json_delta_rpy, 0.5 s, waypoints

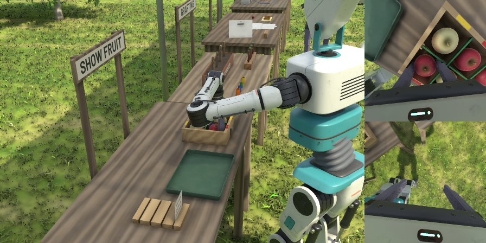R 377 -341 326, 0 0 -100, 0 -100 0, 128. L 437 237 42, 0 0 -100, 99 -11 0, 70. Base. Camera -846 1275 926, 74 -50 -45, -57 -82 -4

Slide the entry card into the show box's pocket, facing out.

{"left": {"position": {"x": -1.1, "y": 1.6, "z": 40.1}}}
